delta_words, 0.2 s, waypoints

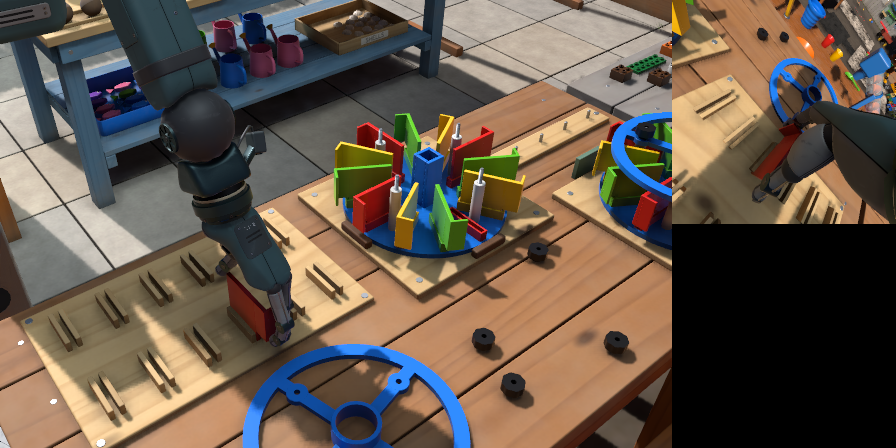R -100 626 613, -22 96 19, 68 29 -67, 96, tips 16 -10 124, 21 103 125, 4 104 125. Base. Camera 680, 0 64 77, 100 0 0

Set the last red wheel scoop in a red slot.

R right 0 tipaway 0 close 16t500512501i500489500m500488500 B500500500
